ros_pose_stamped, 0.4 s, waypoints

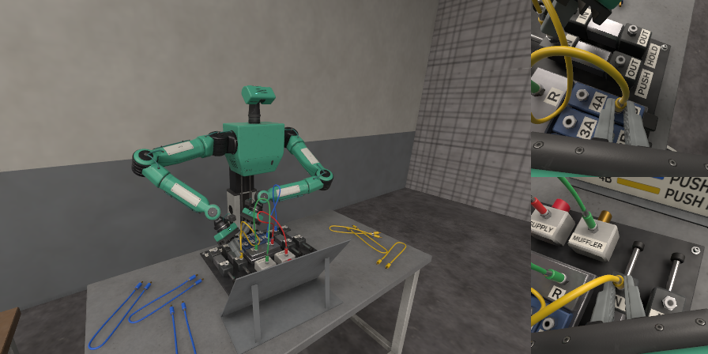R 511 -357 85, 55 31 -78, 49 -87 0, 13. L 376 -268 85, 12 -63 -76, -98 -19 0, 13. Base. Camera 1347 -788 706, -80 53 -29, 56 83 1
right_pose: {position: {x: 0.5115, y: -0.3566, z: 0.0850}, orientation: {x: -0.911, y: -0.239, z: -0.324, w: 0.085}}
right_gripper: {position: 0.0125}
left_pose: {position: {x: 0.3762, y: -0.2680, z: 0.0846}, orientation: {x: 0.725, y: -0.597, z: 0.265, w: 0.218}}
left_gripper: {position: 0.0127}
base: {forward: 0.0000, left: 0.0000, turn_left: 0.000}

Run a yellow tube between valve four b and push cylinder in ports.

right_pose: {position: {x: 0.5109, y: -0.3563, z: 0.0739}, orientation: {x: -0.913, y: -0.239, z: -0.318, w: 0.087}}
right_gripper: {position: 0.0003}
left_pose: {position: {x: 0.3771, y: -0.2689, z: 0.0732}, orientation: {x: 0.726, y: -0.599, z: 0.261, w: 0.214}}
left_gripper: {position: 0.0000}
base: {forward: -0.0001, left: 0.0002, turn_left: 0.000}
